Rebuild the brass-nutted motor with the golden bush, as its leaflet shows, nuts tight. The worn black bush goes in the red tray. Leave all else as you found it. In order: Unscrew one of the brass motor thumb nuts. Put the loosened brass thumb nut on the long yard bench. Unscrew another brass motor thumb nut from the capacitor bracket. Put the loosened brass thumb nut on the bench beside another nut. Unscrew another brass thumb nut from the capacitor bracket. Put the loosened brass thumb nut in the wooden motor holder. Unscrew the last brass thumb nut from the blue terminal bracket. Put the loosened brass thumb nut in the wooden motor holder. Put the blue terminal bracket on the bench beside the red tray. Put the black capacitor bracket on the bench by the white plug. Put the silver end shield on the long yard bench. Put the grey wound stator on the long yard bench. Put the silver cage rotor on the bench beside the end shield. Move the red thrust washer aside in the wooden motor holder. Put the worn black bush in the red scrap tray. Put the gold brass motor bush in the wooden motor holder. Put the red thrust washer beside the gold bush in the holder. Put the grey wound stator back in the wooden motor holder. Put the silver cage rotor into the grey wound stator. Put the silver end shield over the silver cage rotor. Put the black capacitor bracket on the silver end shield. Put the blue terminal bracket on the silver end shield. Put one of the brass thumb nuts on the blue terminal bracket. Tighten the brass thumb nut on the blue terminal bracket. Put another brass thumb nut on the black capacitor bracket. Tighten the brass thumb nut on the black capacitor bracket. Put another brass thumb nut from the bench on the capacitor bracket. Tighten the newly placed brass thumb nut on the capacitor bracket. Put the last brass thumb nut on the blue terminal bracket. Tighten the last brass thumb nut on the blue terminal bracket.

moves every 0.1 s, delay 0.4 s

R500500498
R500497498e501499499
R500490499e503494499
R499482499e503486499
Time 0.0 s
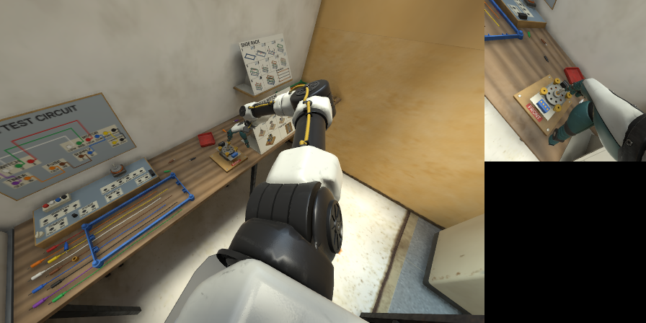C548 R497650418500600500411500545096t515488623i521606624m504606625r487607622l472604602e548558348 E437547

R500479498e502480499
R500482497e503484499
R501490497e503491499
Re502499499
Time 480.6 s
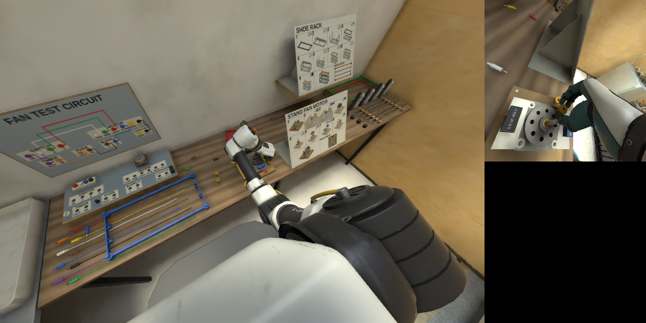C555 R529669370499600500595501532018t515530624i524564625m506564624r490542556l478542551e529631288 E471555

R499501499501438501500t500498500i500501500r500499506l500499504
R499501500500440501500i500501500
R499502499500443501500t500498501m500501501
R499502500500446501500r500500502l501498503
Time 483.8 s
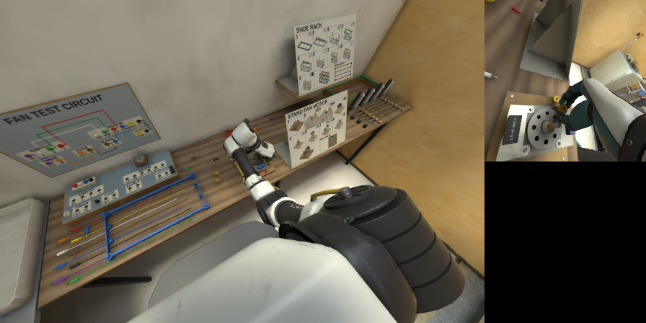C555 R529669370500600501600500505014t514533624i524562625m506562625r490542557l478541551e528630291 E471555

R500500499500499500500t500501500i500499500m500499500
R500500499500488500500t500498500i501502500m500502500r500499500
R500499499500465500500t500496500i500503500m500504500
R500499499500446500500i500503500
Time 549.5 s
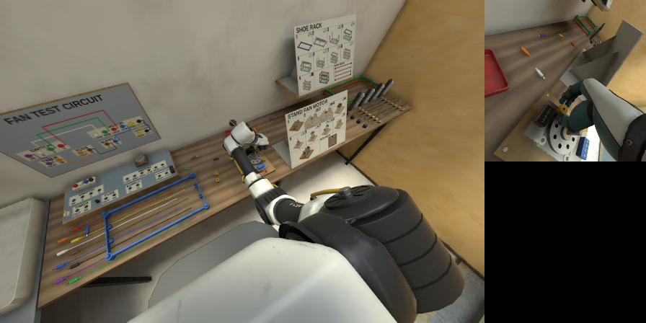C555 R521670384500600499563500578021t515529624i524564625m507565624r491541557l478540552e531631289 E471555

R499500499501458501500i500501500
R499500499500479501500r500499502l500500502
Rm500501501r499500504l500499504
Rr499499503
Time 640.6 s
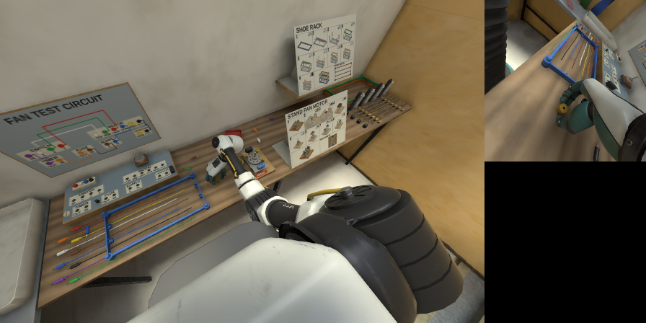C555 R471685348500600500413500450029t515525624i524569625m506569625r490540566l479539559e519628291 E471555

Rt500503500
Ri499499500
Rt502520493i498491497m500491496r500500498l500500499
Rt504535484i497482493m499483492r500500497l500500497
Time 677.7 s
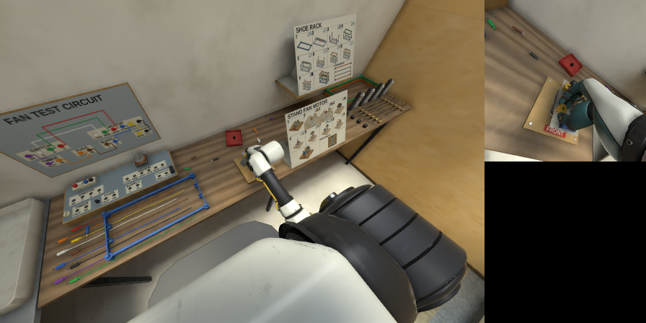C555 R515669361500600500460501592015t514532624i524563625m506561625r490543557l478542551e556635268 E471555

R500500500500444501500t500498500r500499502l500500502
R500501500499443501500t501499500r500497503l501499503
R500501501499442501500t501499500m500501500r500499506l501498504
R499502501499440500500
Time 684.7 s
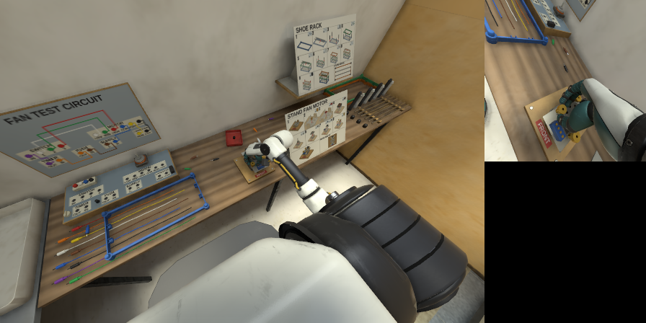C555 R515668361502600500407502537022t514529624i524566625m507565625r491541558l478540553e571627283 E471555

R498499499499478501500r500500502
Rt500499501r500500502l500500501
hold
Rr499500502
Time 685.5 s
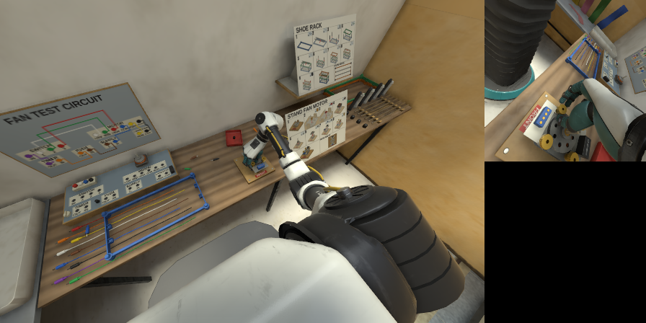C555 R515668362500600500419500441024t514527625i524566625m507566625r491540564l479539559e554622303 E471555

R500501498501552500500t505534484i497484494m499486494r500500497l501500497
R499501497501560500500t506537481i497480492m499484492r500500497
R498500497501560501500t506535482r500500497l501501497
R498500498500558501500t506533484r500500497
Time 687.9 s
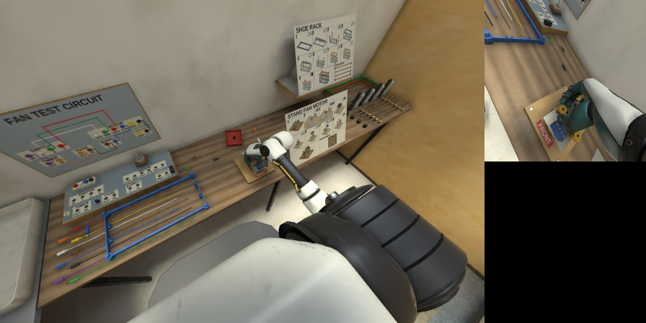C555 R515668361502600501405501532020t514529624i523565625m506565624r491540557l478541551e571626284 E471555

R498500499499462501500l500500502
R498500499499484500500r499500502
Rl500500502
R500500499l500500502
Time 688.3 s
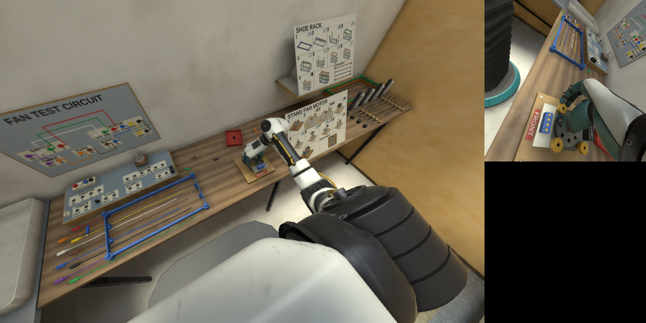C555 R515669362501600501408501462023t514528624i524566625m506566625r491540563l479540556e563624297 E471555

Ri500499500m500499500r500500501l500500502
Rt501503500i500496500m500496500
R499501499501501500500m500496500
R500502499501517500500t500503500i500497500
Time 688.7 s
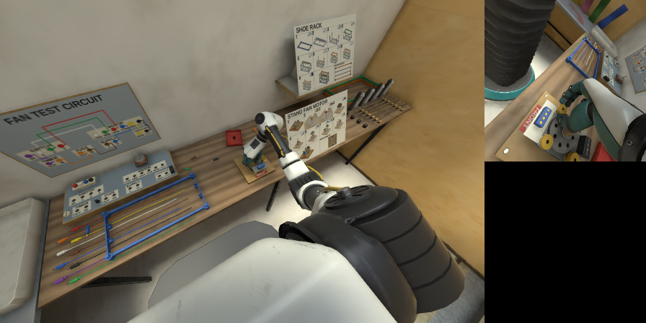C555 R515669362500600500419500441023t514528624i524566625m506566625r490540565l478539558e553622303 E471555

R500502499500540499500t501504499i500498499m500498499
R501501498500556500500t502520494i498490497m499491496r500500497l501500498
R500500498500560500500t505533485i497483493m499484492
R499500498501559500500t505534484i497482493m499483492r500500497l501500497
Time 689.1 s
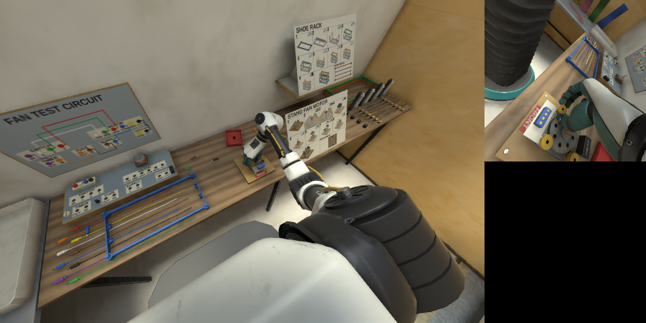C555 R515669362500600501418501443018t515530624i524563625m506562625r490540566l478539559e554622303 E471555

R498500498501558500500t505530486i498481493r500500497
R497500498501558501500t505527489i498483494m500486494r500500497l501500498
R497500498501557501500t505523490i498486495m500489495r500500497l500500498
R498500498501555500500t505517494i498491497m500492497r500500497l500500498
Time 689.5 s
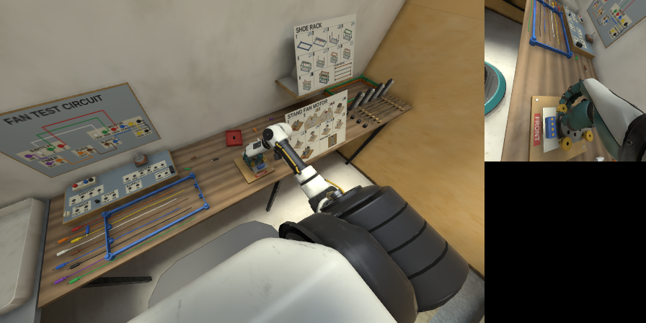C555 R515669362502600500401502512012t514534623i523562625m506561624r490540564l479540557e568625291 E471555

R498500498501540499500t505511497i499494498m499495498l500500498
R498500499500519499500t504507498i499496499m500497499r500501497l500501498
R498500499500505500500t504504499i499497499m500497499l500501498
Rt504503499m500498499
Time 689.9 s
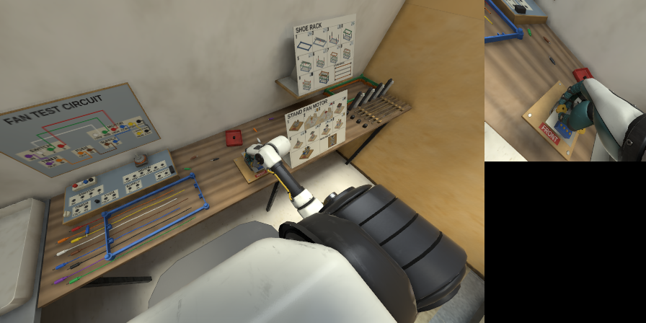C555 R515669362500600499438501578012t513533623i524561625m507560625r490540560l479540555e566631275 E471555

Rt503504499r500502500l500501500
Rt501503499i499498499m500498499r500501500
R498499499t500501500i500499500m500499500r500499500l500500501
R498498499500491500500t500499500i500502500m500502500r500499500l500499500
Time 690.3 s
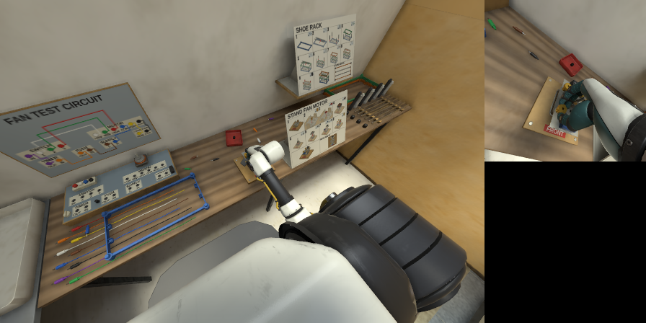C555 R515669361500600499460501592015t514532624i524562625m506561625r490541557l478541552e557635268 E471555

R498498499500472500500t500497500i500503500m500504500
R499499500500455500500t500497500i500503500
R501499500500447500500
R500500501500445500500t500499500m500501500r500500501l501500501
R500500500499443501500i500501500r500499504l501498502
R499501501499442501500t501500500l501499505
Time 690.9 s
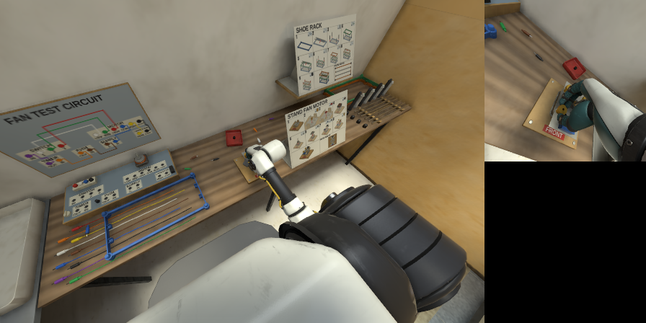C555 R515668361500600500446501584019t514530624i524564625m506564625r490541558l478540552e561634271 E471555

R500501501499440501500r500499503
R499502501500438501500r500500502l500500503
R498501500499447501500r500500502l500500502
R497500499499469501500r500500502l500500502
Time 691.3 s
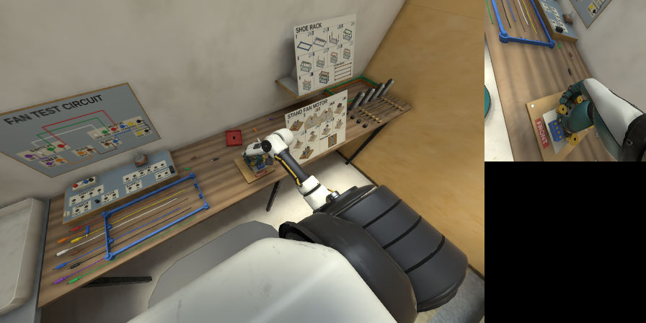C555 R515668362502600500401502516023t514528624i524566625m506566625r490540560l479539554e569625290 E471555

Rr500500502
Rr500500502
R500501499l500500501
Rr500501501
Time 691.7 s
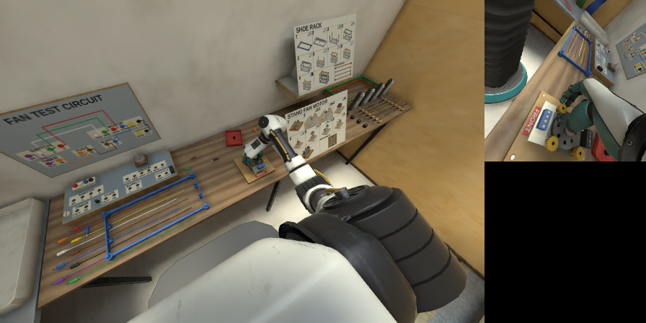C555 R515669362500600501414501449023t515528624i524566625m506566625r490539563l479539558e557623301 E471555

hold
Rt500503501i500495500m500496500
hold
R500501499500512499500t500504500
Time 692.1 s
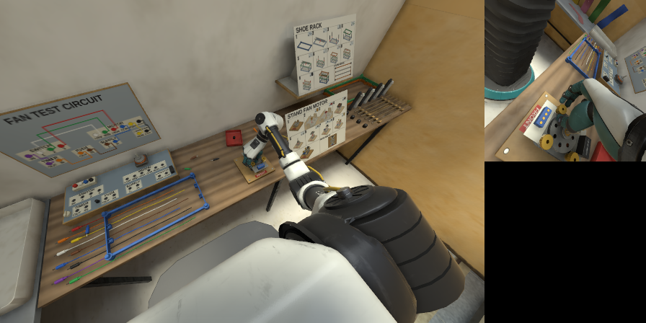C555 R515669362500600500419500441023t515528624i524566625m506566625r490539565l478539559e554622303 E471555

R500501499500535499500t501510497i499496498m500495498l501500499
R500501499500554499500t501514495i499493497m500494497r500500497l501500497
R500500498501560500500t502513496i499493498
R499500498501560501500t503517494i498490497m499492496r500500497l501500497
R498500498501558501500t504522491i498487496m499489495r500500497l501500497
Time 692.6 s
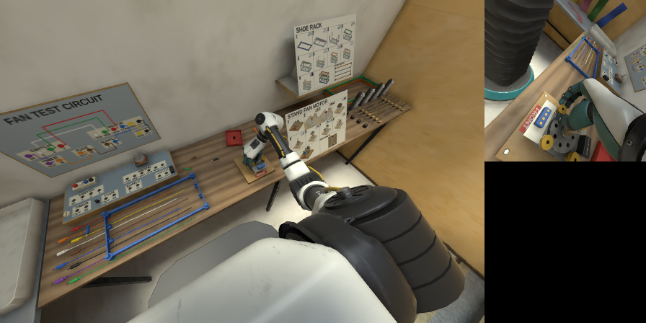C555 R515669362500600500416501446017t515530625i524563626m506562625r490540566l478539560e555622302 E471555

R498500498501557500500t504521492i498488496
R498500498501557500500m500490496r499500497l500500498
R498500498501556500500t505519494m500491497r499500497l500500498
R498499499501543500500t505517494i498490497m500492497l500500498
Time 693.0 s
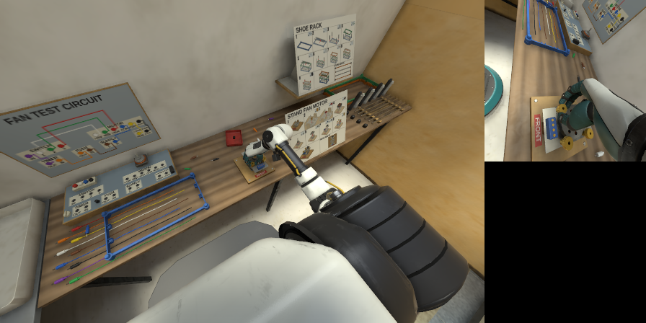C555 R515669362502600500402502518013t514533624i524562625m506561624r491540563l479539557e570625288 E471555

R498499499501523499500t505515495i498492497m500493497r500501498l500501498
R498500499t505511497i499494498m500495498
Rt504508498i499495499m500496499r500501499
R498500499500500500500t503507498i499495499m500497499r500501499l500501499
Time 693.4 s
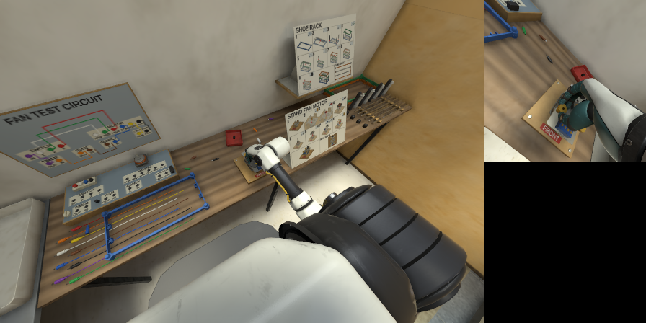C555 R515669362500600499442501582013t513533623i524561625m506561624r490540559l479539554e563633271 E471555

Rt503507498
R498500499t503506499i499496499r500501499l500501499
Rt502504499i500497499m500498499
R498499499500499500500t501501500i500499500m500499500
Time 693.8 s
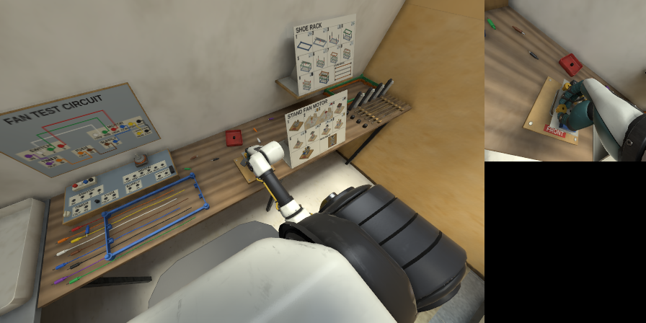C555 R515669361500600500460500592014t514532624i524562625m506561625r490541557l479540552e556635268 E471555

R498498499500494500500t500499500i500501500m500501500r500499501l500499501
R498498499500476500500t500497500i500504500m500504500
R499499500499458500500t500497500
R500499500499448500500
R501500500500444500500m500502500
R500500500500443501500m500501500r500500503l501499502
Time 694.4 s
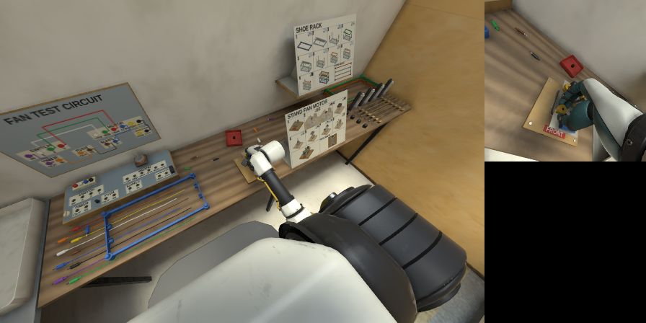C555 R515668361500600500455500589017t514530624i524563626m506562626r490541557l478541551e557635268 E471555

R499501501500442501500t501499500r500499504l501499505
R499501501499441501500
R499502501499438501500l500500503
R499502500499443501500r500500502l500500503
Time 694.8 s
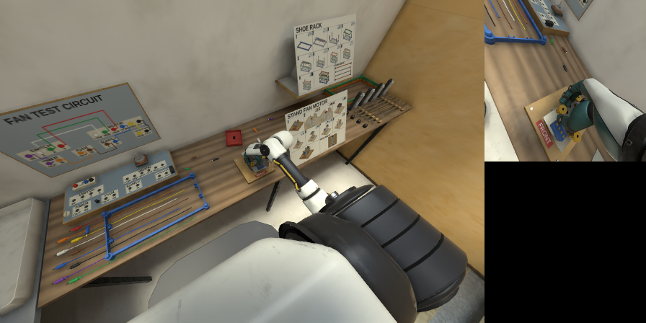C555 R515668361502600500408501539023t514528624i524566626m506566625r490541557l478540552e570628281 E471555

R498501499499464501500l500500502
R499500499499485500500r500500502
Rr500500502l500500501
Rr500500502
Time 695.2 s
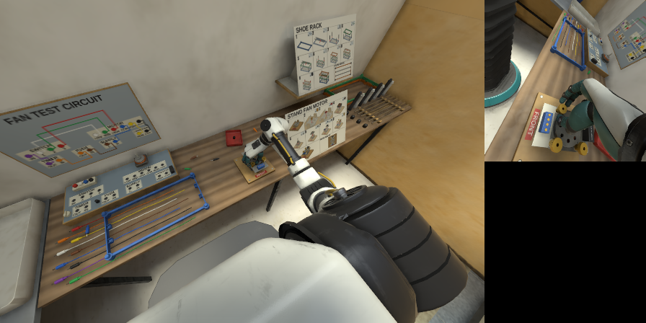C555 R515669362501600501408501460024t515527624i524566626m506566625r490540561l479539557e562624297 E471555

Rt500502500i500497500m500498500r500501502
R499500499500501500500t501507499i499496499m500496499
R499501499501502500500t500501500i500498500m500499500
R500501499501519499500t501511497i499494498m500495498
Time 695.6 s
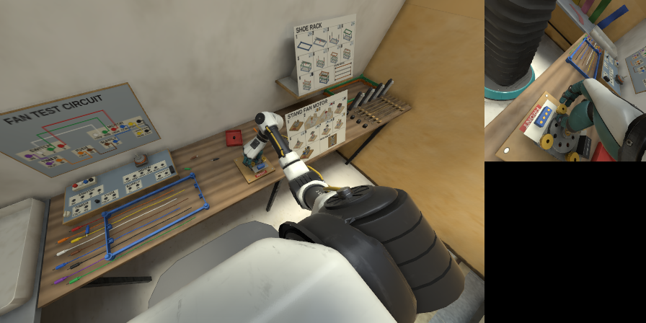C555 R515669362500600500419500441024t515527624i524566626m506566625r490540564l478539559e553622304 E471555

R500501499500542499500t503527489i498485495m499487494r500500498l501500498
R500501498500557500500t505541478i497478491m499480490r500500497
R499500498500560501500t506538479l501501497
R499500497501560500500t507536481m498483492r500500497
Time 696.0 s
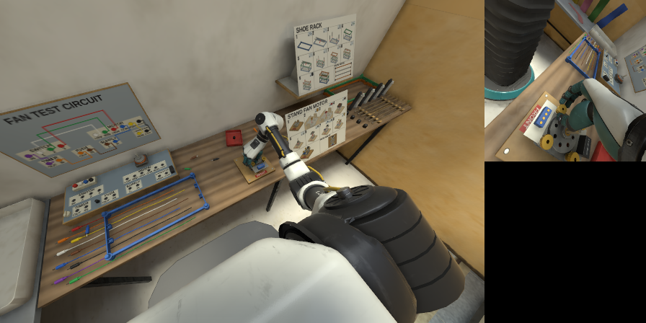C555 R515669362500600501418500443018t515530624i524564625m506564625r490541566l478539559e554622303 E471555

R498500497501558500500t509532485i496483494m497484493r500500497l500500498
R498500498501557500500t510525489i496487495m497487494l500500498
R498500499500557500500t510518494i497491497m500492497r499500497l500500498
R498500498500555500500t509510497i498495498m500496498l500501498
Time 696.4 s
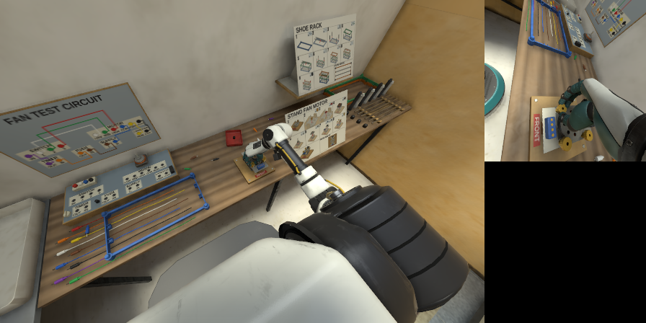C555 R515669362501600500403501524011t511535623i525560624m508561624r491541562l479540556e571626286 E471555

R498500499501538500500t507507498i499496498m500498499r500501497l500501498
Rt505504499i499496499m500499500l500501498
Rt505505499i499495499l500501498
Rt504512497i499492498m500496499r499501499
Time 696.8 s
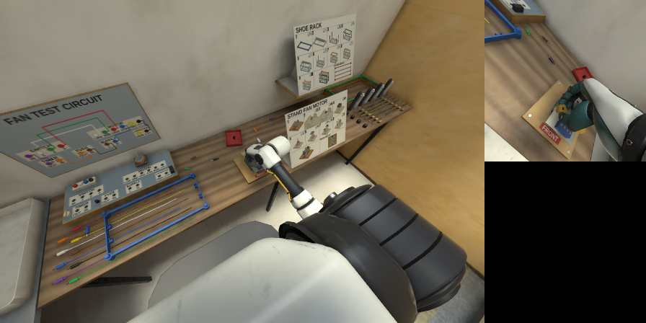C555 R515669362500600499439501580012t513534623i524562625m506560624r490540559l479540554e566632274 E471555

R497501499500500499500t505520493i498488496m500493496r499502499
Rt504519493i498489496m500493497
Rt504518494i498488496
R498500499t505517495i499489497
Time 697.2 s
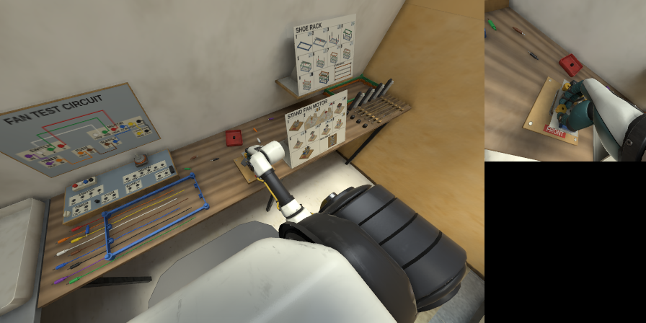C555 R515669362500600500460500592014t516532624i523562625m506561624r490541557l478541552e557635268 E471555

Rt503509498i499494499m500497499
R498499499500499500500t500501500i500499500m500499500
R497499499500489500500t500498500i499502500m500502500
R498499499500470500500t500497499i500503499m500503499
R499498499499455500500
R500499500499447500500
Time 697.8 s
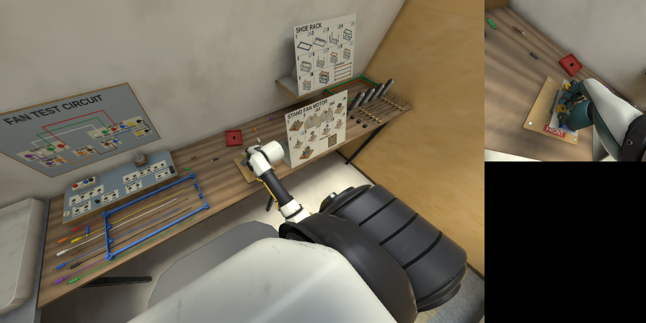C555 R515669362501600500460500592014t515533624i524562626m506560624r490543556l478542551e556635268 E471555

R500500500499444501500
R500501500500443501500m500501500r500499501l500499501
R500501501500442501500t500499501m500502501r500500503l500500503
R499501501499440501500
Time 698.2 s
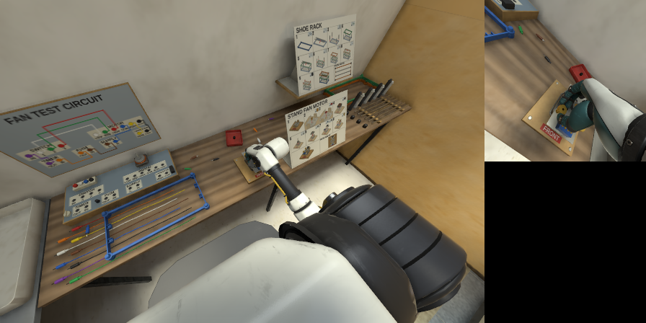C555 R515668361501600500425501566020t515530623i523565625m506564624r490543556l478542551e569630278 E471555

R499502501499437501500r500500502l500500502
R498501500499449501500t500499500r500500502l500500502
R498500499499472501500i500501500r500497504l501498503
Rm500501500
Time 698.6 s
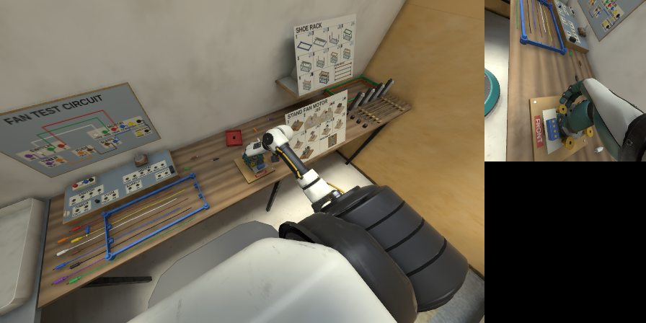C555 R515668362502600501400502504021t515529623i523565625m506564624r490542557l478541552e569625290 E471555

Rm500501501r500498503l500499502
R499501499r500500502l500500502
Rt500504501i500497501m500496501r500500503l501499503
hold
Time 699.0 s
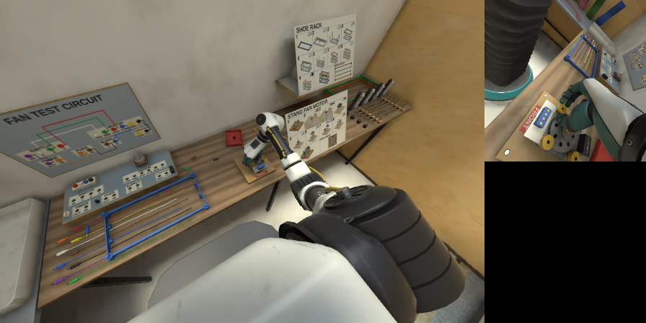C555 R515669362500600501419500442023t515528624i523566625m506565625r490541562l478540556e554622303 E471555

R499501500500505499500i500496500
R500501499500526499500t501505499i500497499m500497499
R500501499501548499500t500502499m501499499
R501501498501559500500i500498500
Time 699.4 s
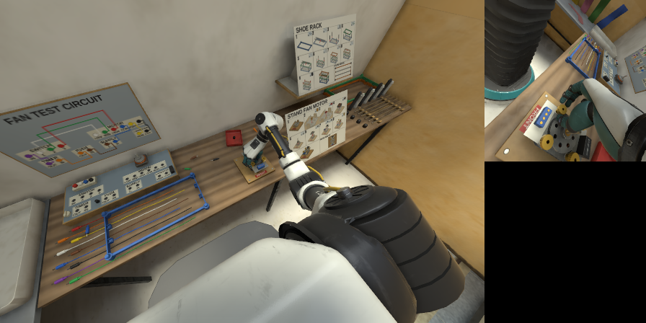C555 R515669362500600500419500441021t515529624i524565626m506564626r490540565l479539559e554622303 E471555

R500500497501559501500t501501500
R499500498500559501500t502502500i500498500
R498501498500558500500i500498500
R498501499501557500500m499498500
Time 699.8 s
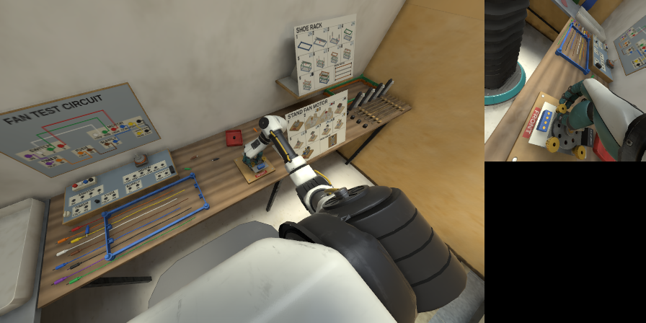C555 R515669362502600500405502470016t514532625i524563625m506561625r490540566l479539560e562624297 E471555

R499500499501556500500m499498500
R499500499501550500500m499498500
R499501499501532499500t502503499i499498499
Rm500497499r500501500
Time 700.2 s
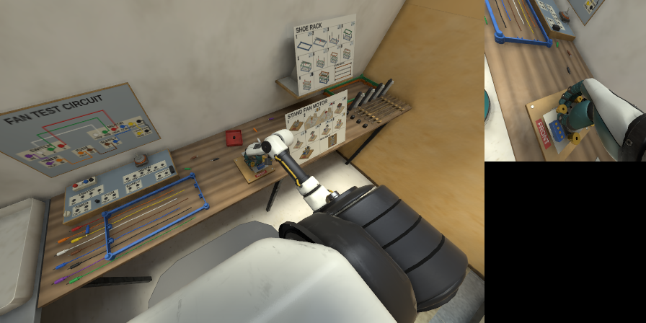C555 R515669362501600499412501548016t514531625i524562626m507563625r490540566l479539560e570628281 E471555

R500501500
hold
Rt500500499i500502499m500499498
Rt500497499i500505499m500502498
